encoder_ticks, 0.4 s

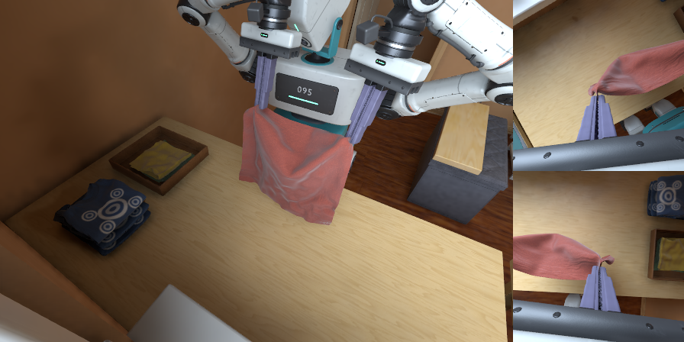R joints 139 15 -88 86 -54 105 -99, 369 -31 349, 21 -2 -98, -10 -100 0, 2. L joints 141 45 -93 95 -55 107 -144, 390 204 350, 20 -8 -98, -37 -93 0, 2. Torso joints 207. Base. Camera 874 248 690, -61 -35 -71, -50 87 0
3634,2219,1052,3022,1429,3238,926,2,3654,2554,989,3134,1417,3269,406,2,207,0,0,2048

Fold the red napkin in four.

3643,2319,1056,3140,1449,3234,923,5,3667,2529,994,3194,1462,3227,457,5,207,0,0,2048
